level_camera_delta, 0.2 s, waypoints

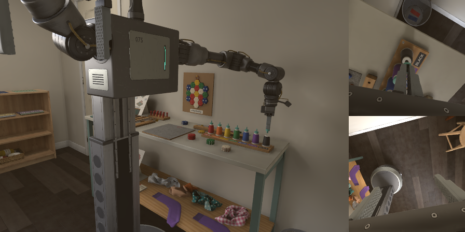R -147 -24 290, 0 100 0, -62 0 -79, 110. L 519 300 1113, 0 100 0, -44 0 -90, 4. Base. Camera 1226, 0 22 98, 100 -2 0

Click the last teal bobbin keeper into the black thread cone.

R500500499 L500508500500500500496 B500500500
